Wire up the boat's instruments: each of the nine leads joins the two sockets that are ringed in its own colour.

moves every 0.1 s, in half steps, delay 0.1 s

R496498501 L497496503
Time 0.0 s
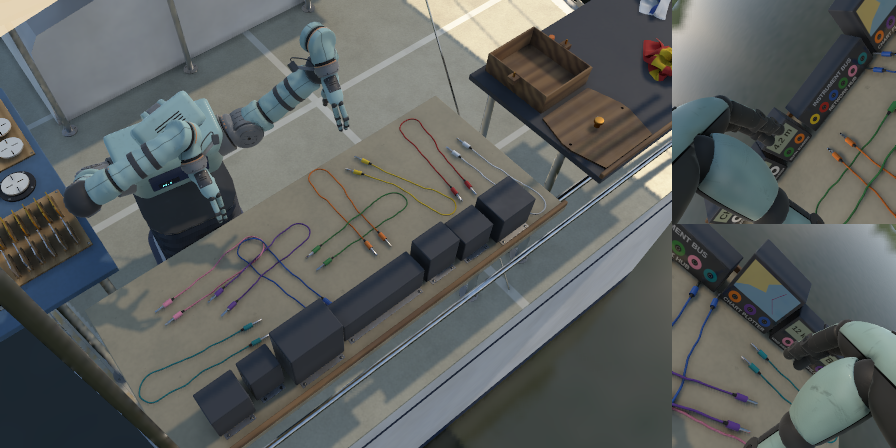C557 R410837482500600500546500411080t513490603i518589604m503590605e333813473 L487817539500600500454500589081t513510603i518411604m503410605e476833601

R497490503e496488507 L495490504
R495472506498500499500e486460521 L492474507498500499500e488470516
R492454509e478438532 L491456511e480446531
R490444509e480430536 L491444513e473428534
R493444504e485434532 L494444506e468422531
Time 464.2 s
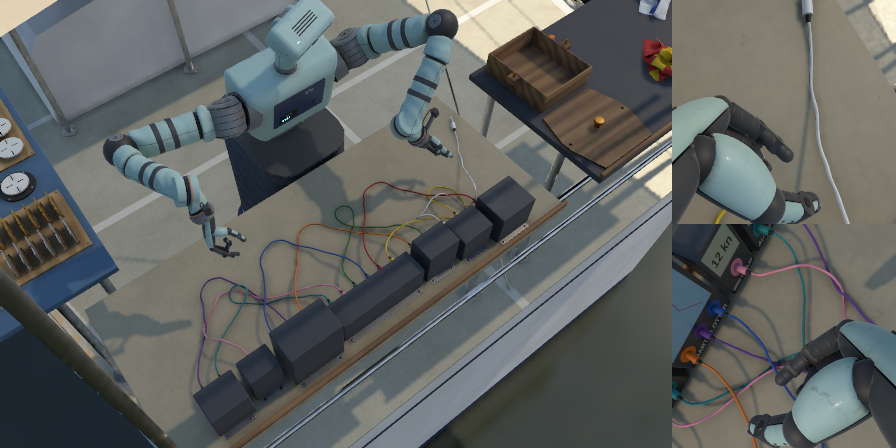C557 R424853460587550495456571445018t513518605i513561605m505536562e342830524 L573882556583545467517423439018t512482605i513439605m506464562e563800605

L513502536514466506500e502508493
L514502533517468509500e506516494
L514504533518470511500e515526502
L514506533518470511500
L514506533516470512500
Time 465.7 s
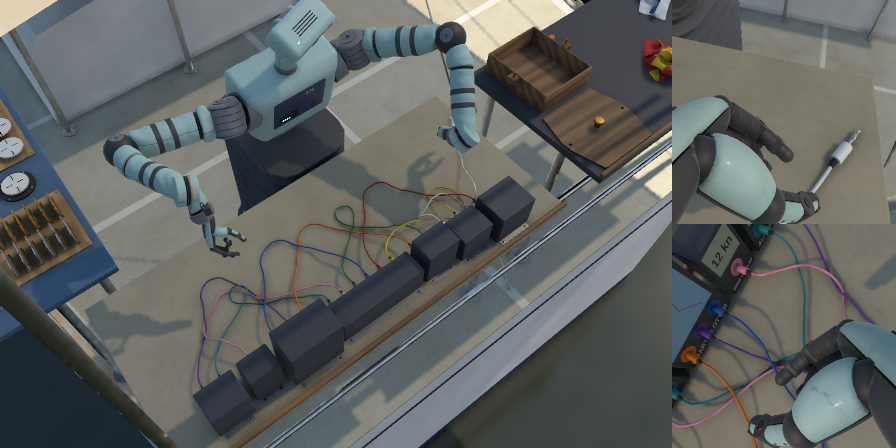C557 R424853460587550495456571445018t513518605i513561605m505536562e342830524 L582890585548567556588468464018t512482605i513439605m506464562e572815609

L511514528506470519500
L511514528504470520500
L510514526502470520500
L508514525501470518500
L508514525500470519500
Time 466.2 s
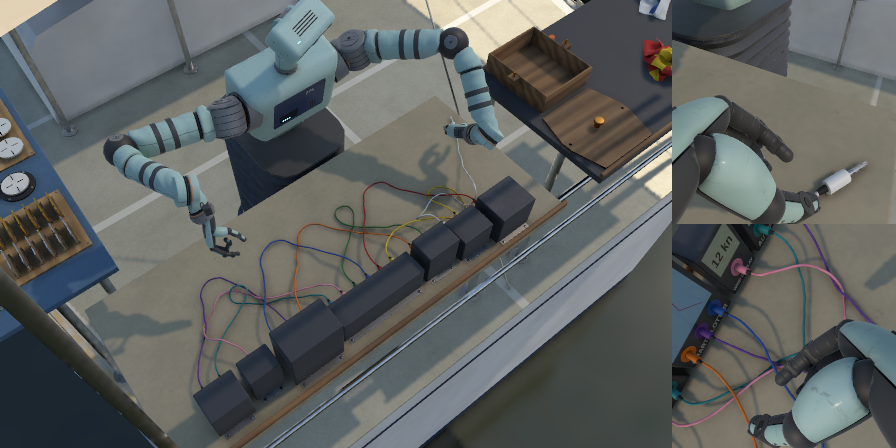C557 R424853460587550495456571445018t513518605i513561605m505536562e342830524 L584895593515570569599487491018t512482605i513439605m506464562e575823612

L507514523500472519500
L505510515500484513500
hold
hold
L496496501499500498500
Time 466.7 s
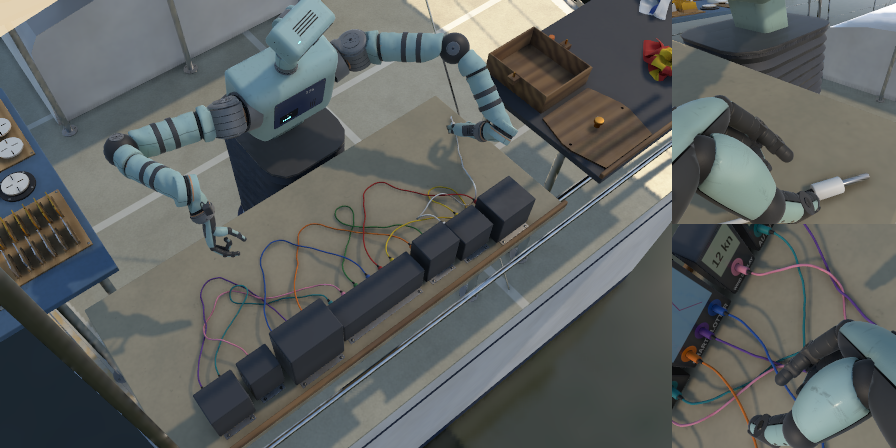C557 R424853460587550495456571445018t513518605i513561605m505536562e342830524 L585898597492571570599501510018t512482605i513439605m506464562e576828614

hold
hold
hold
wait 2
L498500501
hold
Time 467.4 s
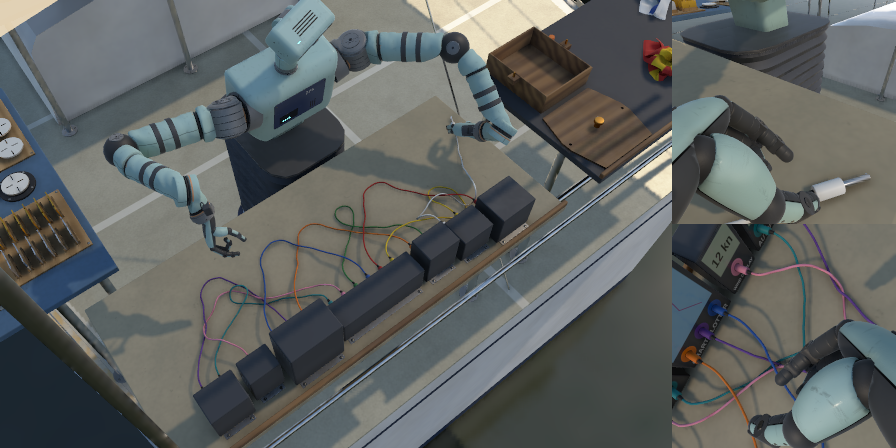C557 R424853460587550495456571445018t513518605i513561605m505536562e342830524 L585898597493571570599500510018t512482605i513439605m506464562e576828614

L499498502
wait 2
L498512515498502501500t500495500i500505500
L496526528496504501500
L496524528t500495500i500505500
L498518521
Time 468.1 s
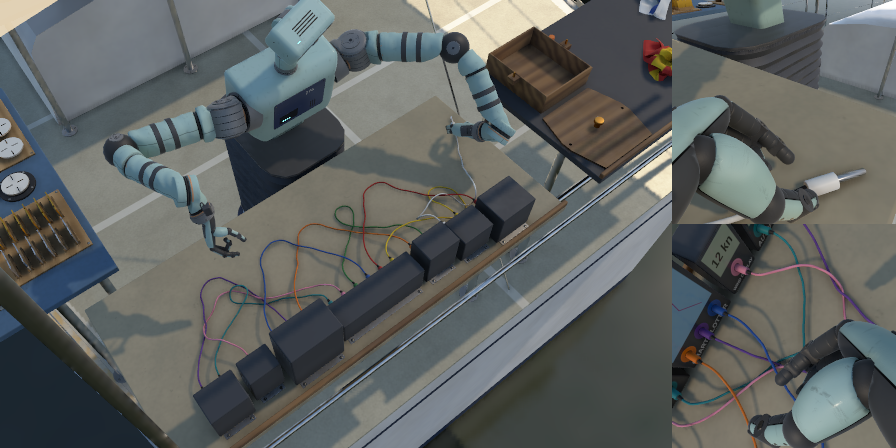C557 R424853460587550495456571445018t513518605i513561605m505536562e342830524 L585901599493572569600500509014t513479605i513443605m506464562e577829616

L499514517t501494499i501506499m500500498
L498510515t500499500i500501500m499500500
L497506509t500496499i500505499m500500499
L497500505t499501500i499499500m500500501
hold
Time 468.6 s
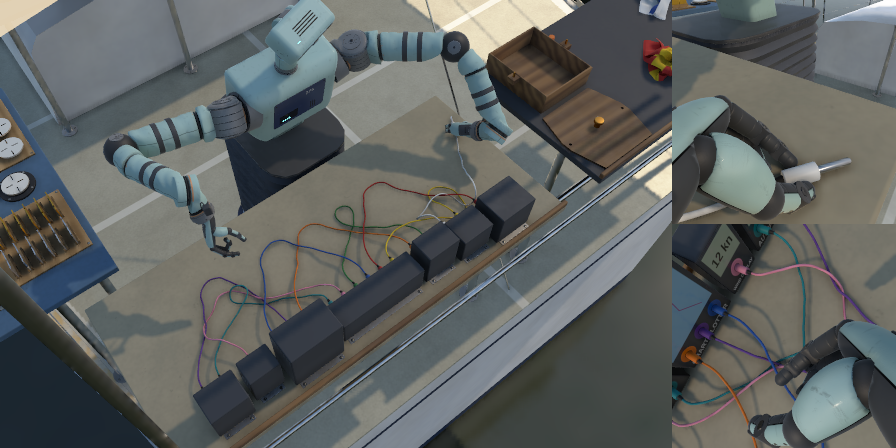C557 R424853460587550495456571445018t513518605i513561605m505536562e342830524 L585905603494572569600500509007t514475604i513447605m505464562e577831618

Lt499500501i500500501
Lt499497501i500503501
hold
Lt499495500i501506500
Lt499496499i500504499
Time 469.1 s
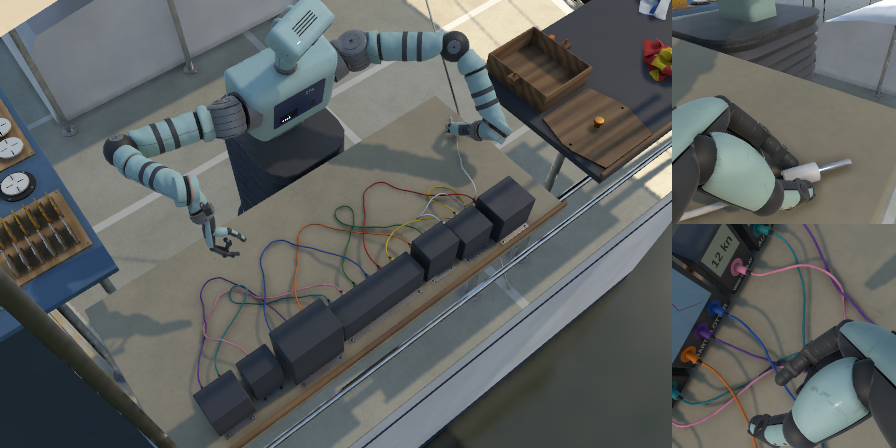C557 R424853460587550495456571445018t513518605i513561605m505536562e342830524 L585905603494572569600500509005t514473605i513449606m505464562e577831618

Lt499492497i501508497m500500498
Lt500488495i502511495m500500497
Lt500488496
Lt500488496i502511496m500500497
Lm500500497
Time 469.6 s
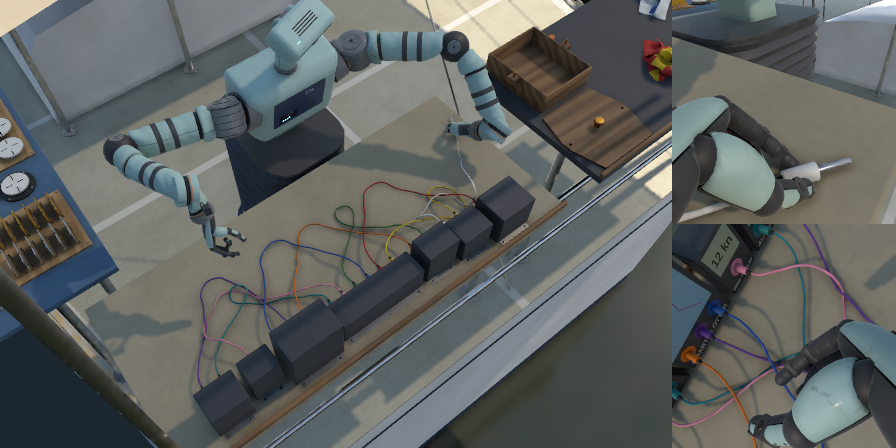C557 R424853460587550495456571445018t513518605i513561605m505536562e342830524 L585905604494572569600500509002t514472604i514451605m505463560e577831618

hold
hold
L499482502m500500497
L499462498
L501438483t500492498i501508498e497478503
L500424466499502498500t500494499i500505499m500499498
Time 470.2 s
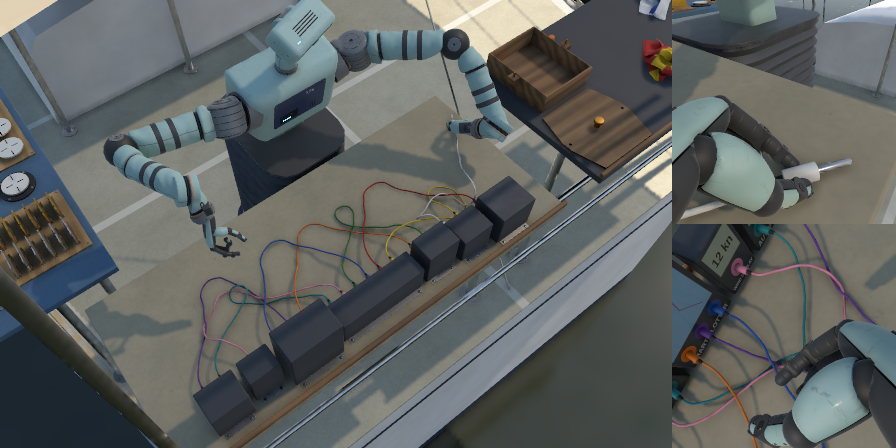C557 R424853460587550495456571445018t513518605i513561605m505536562e342830524 L585902603494572569600500509002t513472604i514450605m506463555e577829619

L498446467500514494500i500507498m500499500
L496476474501528491500t501492498i501508498
L496490480501534489500t501493498i501507498
L495492485498536488500t501494498i501506498
L495494485498536488500m500501501
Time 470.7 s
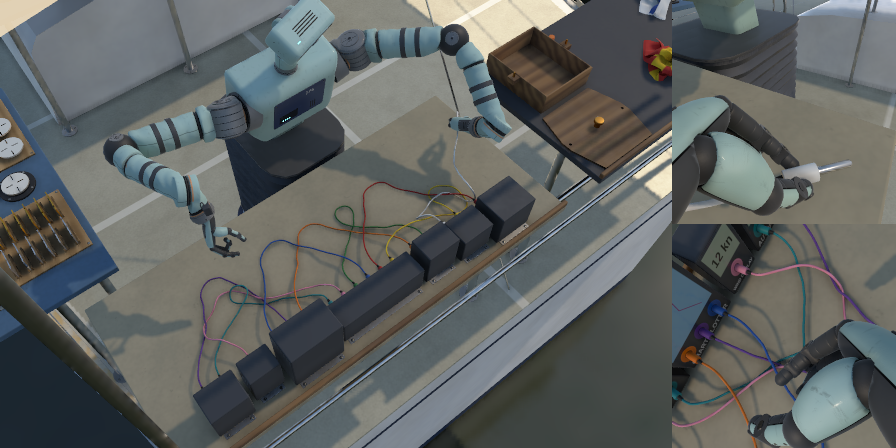C557 R424853460587550495456571445018t513518605i513561605m505536562e342830524 L585891595511572569599494491003t513472605i513450606m506462555e575822616

L495494485496534489500
L495494485496534489500
L495494485496534489500
L497494482495534489500
L497496482493536492500
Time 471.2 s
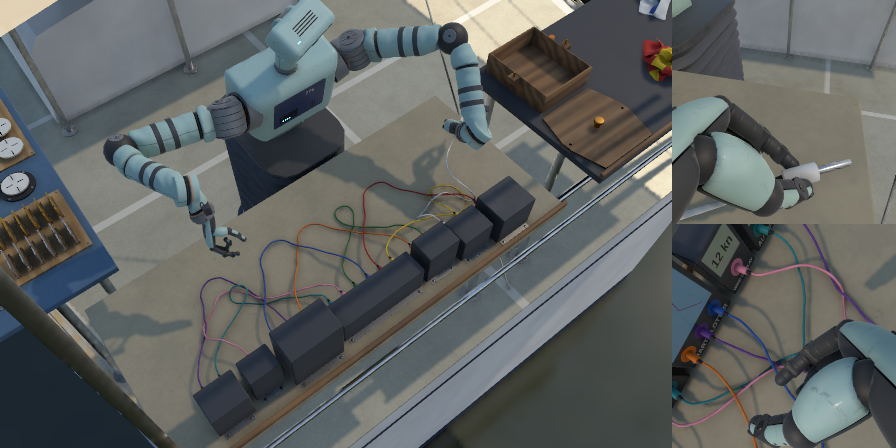C557 R424853460587550495456571445018t513518605i513561605m505536562e342830524 L585890590541571558589482459003t513472605i513450606m506463555e573817612

L497496482493536492500
L497496484493534490500
L497496484493534490500
L499496484491534492500
L499496482489536493500
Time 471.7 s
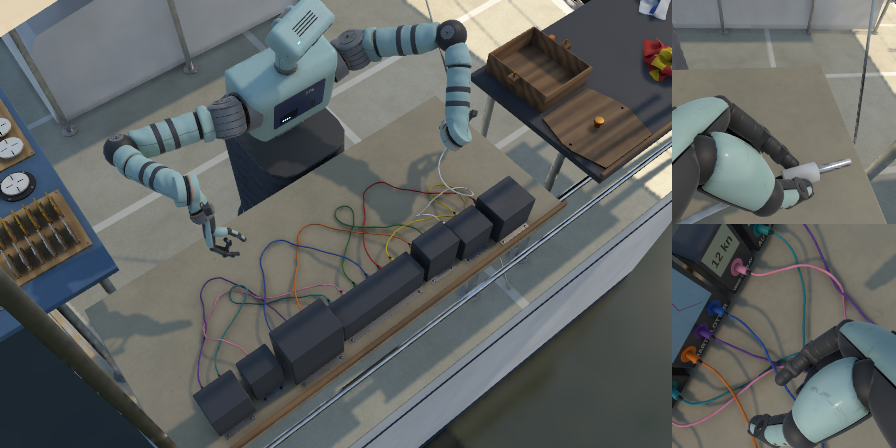C557 R424853460587550495456571445018t513518605i513561605m505536562e342830524 L585889584563569536569471433003t513472605i513450606m506463555e572814611

L499498484489536493500
L499498484489534493500
L501498483489534493500
L503498482490534495500
L503500482491534497500
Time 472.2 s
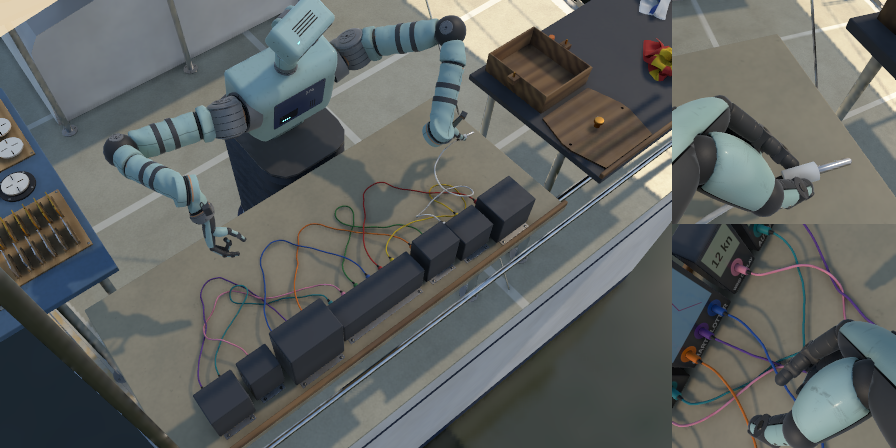C557 R424853460587550495456571445018t513518605i513561605m505536562e342830524 L586889578575566505541460418003t513472605i513450606m506463555e571811613

L501500483489536497500
L503500482486536496500
L503500482487534498500
L505500482489534499500
L507500481487536500500
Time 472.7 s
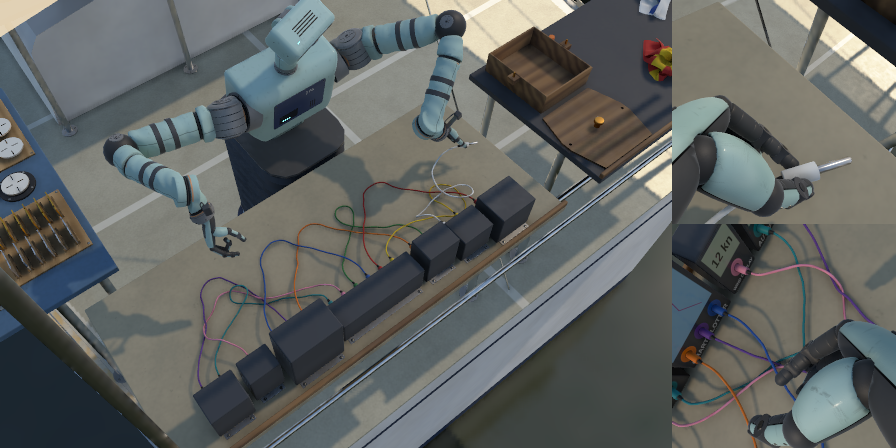C557 R424853460587550495457571445018t513518605i513561605m505536562e342830524 L587890571574562473511450414003t514472605i513450606m506463555e572811618

L507502481487536500500
L505502482487534500500
L507502481488536502500m500500501
L507502481489536504500
L507504481487536504500t501493498i501507498
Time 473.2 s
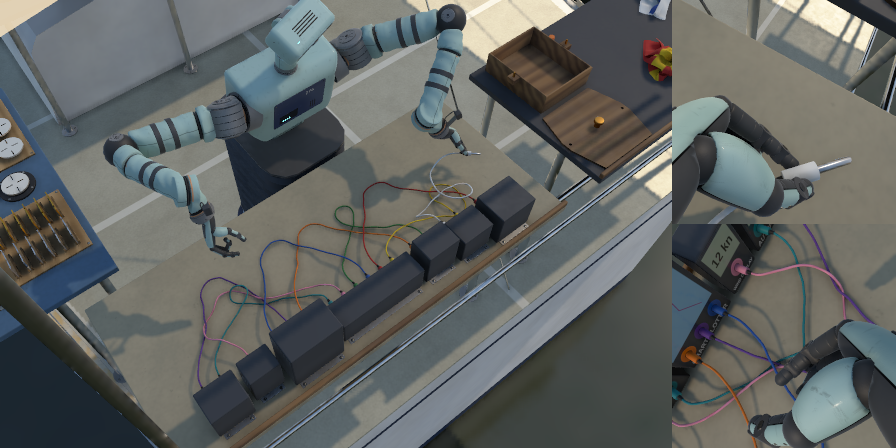C557 R424853460587550495457571445018t513518605i513561605m505536562e342830524 L588891564559558443482441421003t514472605i513450606m506463556e573812626

L509504481487536504500t501492498i501508498m500499499
L511504482489534504500t501491497i501509497m500499498
L511504480489534505500t501490497i502510496
L511504480490536507500t501489497i502511496m500500498
L513504481490536507500i502512496e498508521
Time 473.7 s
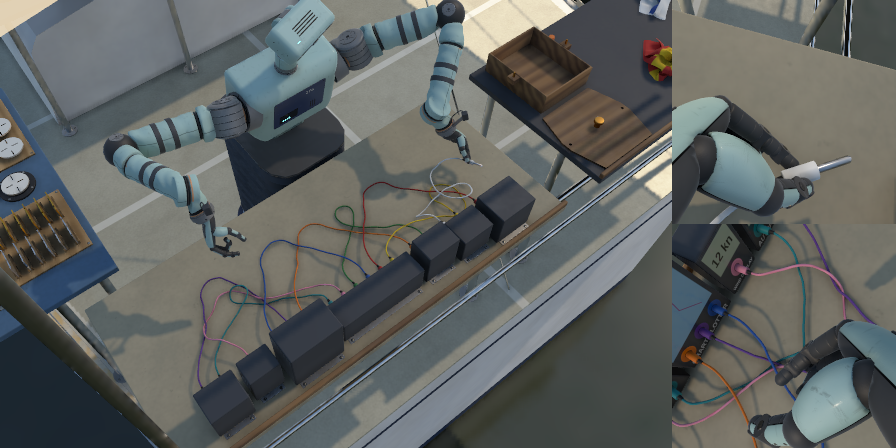C557 R424853460587550495456571445018t513518605i513561605m505536562e342830524 L590892557534552422461432438003t514472604i513450605m506462555e574816637

L513506481490536507500e498504515
L513506479490536507500
L514508477492532509500
L519512465495520506500e509516476
L524516455
